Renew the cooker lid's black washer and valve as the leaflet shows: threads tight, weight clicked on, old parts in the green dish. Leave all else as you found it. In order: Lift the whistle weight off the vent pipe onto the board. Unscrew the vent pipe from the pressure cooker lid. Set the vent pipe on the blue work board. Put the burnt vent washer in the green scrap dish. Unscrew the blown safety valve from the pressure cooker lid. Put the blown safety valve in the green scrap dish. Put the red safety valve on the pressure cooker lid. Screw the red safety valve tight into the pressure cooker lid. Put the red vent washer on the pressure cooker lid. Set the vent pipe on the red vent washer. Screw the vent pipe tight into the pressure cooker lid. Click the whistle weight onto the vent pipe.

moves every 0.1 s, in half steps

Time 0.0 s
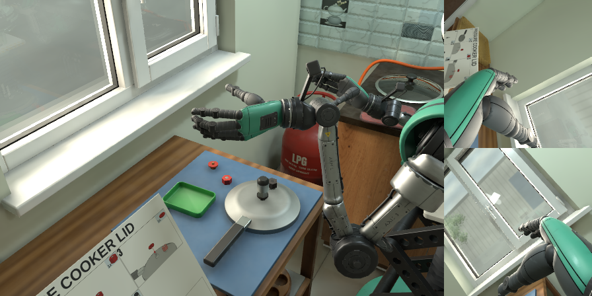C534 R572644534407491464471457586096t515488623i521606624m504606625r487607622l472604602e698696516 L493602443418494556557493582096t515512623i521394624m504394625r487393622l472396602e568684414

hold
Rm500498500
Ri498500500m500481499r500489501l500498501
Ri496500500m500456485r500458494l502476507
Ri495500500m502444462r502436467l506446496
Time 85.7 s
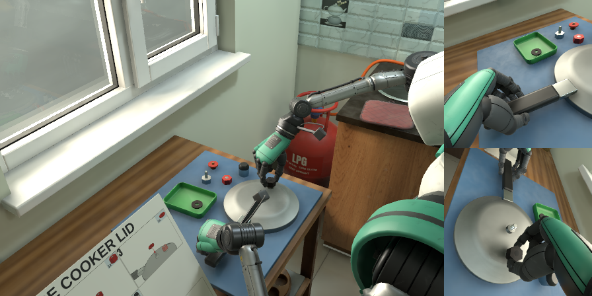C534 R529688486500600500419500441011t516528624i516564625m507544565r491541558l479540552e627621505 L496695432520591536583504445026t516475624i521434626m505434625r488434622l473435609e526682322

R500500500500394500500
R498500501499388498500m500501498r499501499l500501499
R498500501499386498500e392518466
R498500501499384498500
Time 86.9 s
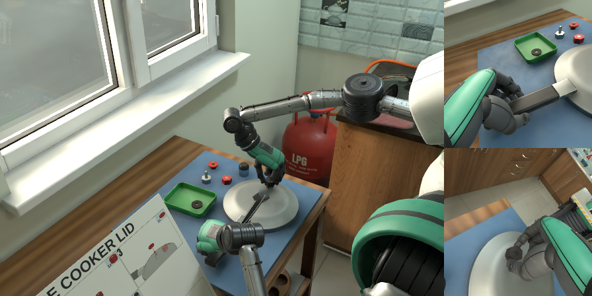C534 R529688486499600499599501486012t517528624i516565625m507545563r490543556l478542551e583624483 L496695432520591536583504445026t516475624i521434626m505434625r488434622l472435610e526681322

R500498500502480499500t500499500i500501500
Rt499499500i500501500
Rt499498500i500501500
Rt499498500i500502500
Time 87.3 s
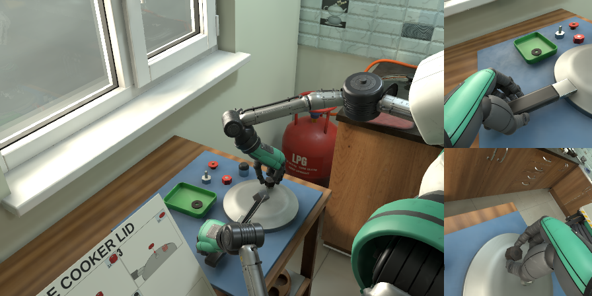C534 R529688486500600499600500495015t517526624i515567626m507545563r490543556l478542551e583624483 L496695432520591536583504445026t516475624i521434626m505434625r488434622l472435610e526681322

Rt499494500i500506500m500499503r500498502l500499502
Rt499495500m500499506r500499504l500499503
Rt499497500r500498507l501498505
Rm499500506l500499503
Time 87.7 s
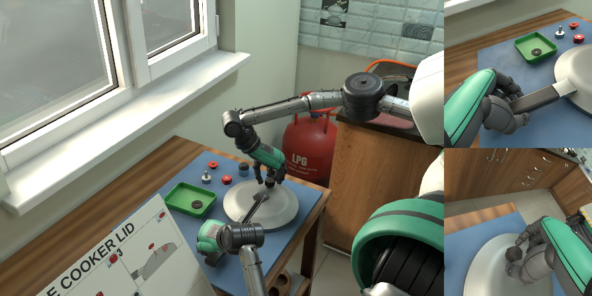C534 R529688486500600500600500495022t516521624i515573626m507544568r490541561l478540555e583624483 L496695432520591536583504445026t516475624i521434626m505434625r488434622l472435610e526681322

Rm499500506r500500504l501498504
Rr500500502
Rr500500502l501499503
hold
Rm500500501r500500502
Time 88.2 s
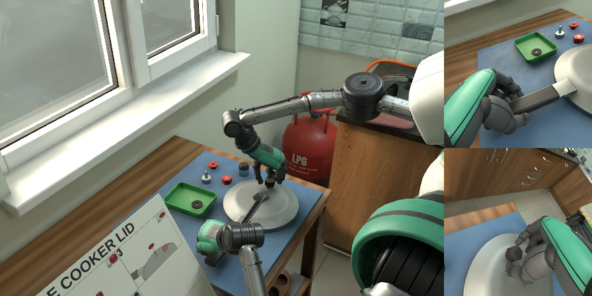C534 R529688486500600500600500495023t515521624i515574626m506544573r490541565l479539559e583624483 L496695432520591536583504445026t516475624i521434626m505434625r488434622l472435610e526681322

R500500500500518500500r500499501l500500501
R500500500500558500500e501508502
R501500502500594500500
R501500502500612500500
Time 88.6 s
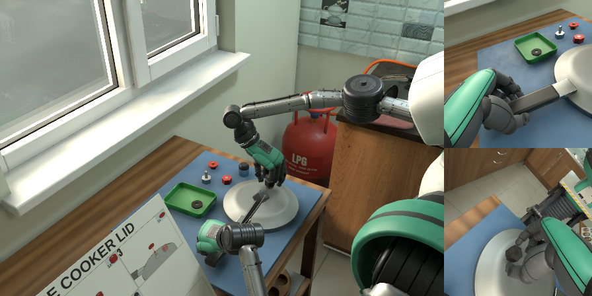C534 R528688486500600500587500450022t515521624i515574626m506543574r490540566l479539560e584625484 L496695432520591536583504445026t516475624i521434626m505434625r488434622l472435610e526681322

R501500502500614500500e548510542
R500500500501614502500
R502500499501614502500
R502498499498616501500e601498559
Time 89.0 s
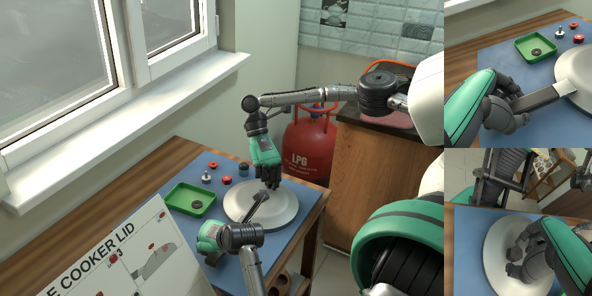C534 R529689486501600501523501403022t515521624i515574626m506543574r490540566l479539560e596628494 L496695432520591536583504445026t516475624i521434626m505434625r488434622l472435610e526682322

R502498499498616501500
R502498499499616503500e609484545
R502500499499614503500
R502498499499614503500
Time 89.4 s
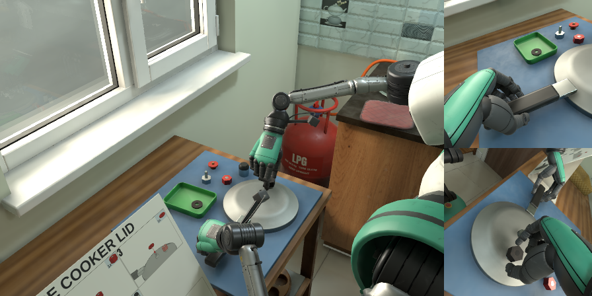C534 R529689486501600501444501417022t515521624i515574626m506543574r490540566l479539560e617625503 L496695432520591536583504445026t516475624i521434626m505434625r488434622l472435610e526681322

R502498499499608503500e580460513
R502498499500592504500
R502498499502578504500e533442498
R501500497501572502500
